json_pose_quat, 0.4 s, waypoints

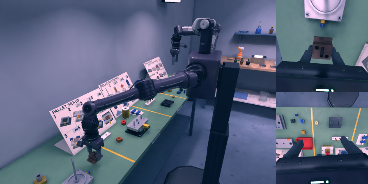R 335 -386 380, 0 0 -100, 0 100 0, 110. L 492 619 72, 0 0 -100, 100 -8 0, 50. Base. Camera -54 1191 766, 40 -83 -39, -90 -43 -2
{"right": {"position": [0.335, -0.386, 0.380], "rotation": [0.002, 0.000, -1.000, 0.000], "gripper": 0.110}, "left": {"position": [0.492, 0.619, 0.072], "rotation": [0.000, -0.736, -0.677, -0.002], "gripper": 0.050}, "base": [0.000, 0.000, 0.000]}

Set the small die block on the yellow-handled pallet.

{"right": {"position": [0.333, -0.387, 0.380], "rotation": [0.001, 0.000, -1.000, -0.001]}, "left": {"position": [0.487, 0.583, 0.152], "rotation": [0.000, -0.739, -0.674, 0.000], "gripper": 0.036}}
